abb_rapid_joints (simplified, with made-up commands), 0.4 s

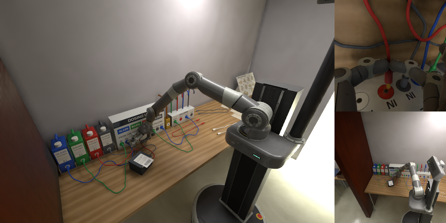R joints 77 67 18 74 4 31 -91, 446 -617 45, 43 -8 -90, 91 4 42, 0, tips 0 -14 159, 30 96 176, 0 8 162, -30 95 176. Torso joints 861. Base. Camera 816 269 841, -51 -71 -48, -81 59 -1
MoveAbsJ [77.0,67.4,18.3,74.2,3.8,31.3,-90.8], v10, fine, tool0;
g_MoveTo 0.0;
Set_thumb [0.0,-14.1,159.0];
Set_index [30.3,95.5,176.1];
Set_middle [0.0,8.2,161.8];
Set_ring [-30.3,95.4,175.9];
Set_torso [861.1];
Set_base [0.0,0.0,0.0];

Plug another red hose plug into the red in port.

MoveAbsJ [77.0,68.0,18.4,73.5,3.9,31.1,-90.8], v20, fine, tool0;
Set_thumb [0.0,-4.1,153.0];
Set_index [30.3,91.4,177.5];
Set_middle [0.0,-7.8,151.8];
Set_ring [-30.3,90.9,177.8];
Set_base [0.1,0.0,0.0];
